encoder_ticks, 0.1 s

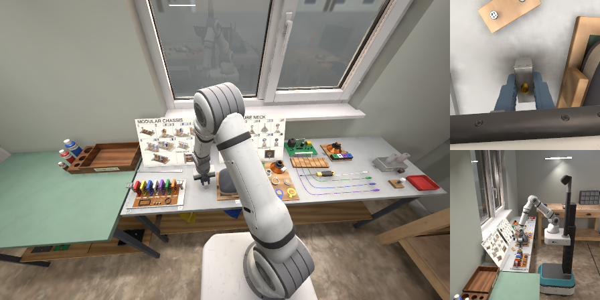R joints -30 40 118 -1 21 21, 462 230 36, 1 0 -100, 17 -99 0, 21. Torso joints 479. Base. Camera 4 146 771, 69 -4 -72, -5 -100 0
1708,2508,3387,2042,2292,2284,21,479,0,0,2048

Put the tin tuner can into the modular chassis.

1708,2481,3391,2042,2314,2283,0,479,0,0,2048
